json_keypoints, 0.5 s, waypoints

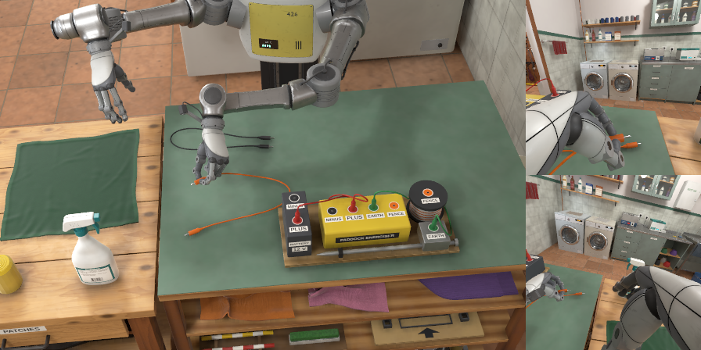R 704 -351 295, 0 37 -93, 100 0 0, 104, tips 9 -10 133, 25 112 135, 7 113 135, -11 113 131. L 817 -146 121, 46 -36 -81, -76 -64 -15, 0, tips 18 -40 122, 19 -61 123, 7 -49 68, -11 -47 60. Base. Camera 1958 244 1459, -66 -12 -74, -14 99 -4
{"right": {"points": [703.0, -396.1, 406.3, 641.7, -351.0, 294.7, 765.4, -351.3, 295.3], "thumb": [8.8, -10.0, 133.1], "index": [24.9, 112.2, 134.9], "middle": [6.5, 112.7, 135.3], "ring": [-11.4, 113.1, 131.3]}, "left": {"points": [761.6, -103.4, 217.8, 809.5, -152.8, 119.0, 824.6, -140.0, 122.0], "thumb": [17.9, -40.2, 122.3], "index": [19.0, -61.5, 122.8], "middle": [7.1, -48.9, 68.0], "ring": [-10.6, -46.7, 60.4]}, "base": [0.0, 0.0, 0.000]}

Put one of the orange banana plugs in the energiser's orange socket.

{"right": {"points": [702.9, -396.1, 406.3, 641.6, -351.1, 294.8, 765.3, -351.4, 295.3]}, "left": {"points": [692.6, -29.7, 320.3, 737.1, -48.5, 210.0, 754.9, -44.8, 218.4], "thumb": [20.9, -65.9, 109.1], "index": [24.1, -38.3, 108.6], "middle": [7.1, -49.0, 68.1], "ring": [-10.6, -46.8, 60.4]}, "base": [-0.1, 0.0, 0.000]}
